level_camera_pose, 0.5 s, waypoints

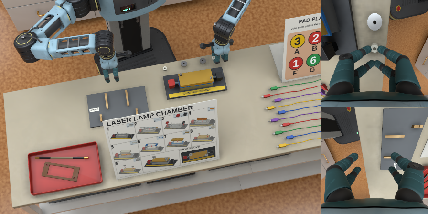R -220 1688 868, 0 100 0, 16 0 -99, 70, tips 19 -43 131, 19 43 131, -19 43 131, -19 -43 131. L 230 1795 987, 0 100 0, -17 0 99, 12, tips 19 14 131, 19 -14 131, -19 -6 128, -19 6 128. Base. Camera 2625, -1 92 39, 100 1 0
R445922467500600500516500401070t500500500i500500500m500500500r500500500 L558949497500600500483500599012t500500500i500500500m500500500r500500500 B500500500

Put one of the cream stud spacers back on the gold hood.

Rr500499500 L555926479500600500483500599000t500490496i500518493m500508496r500491496
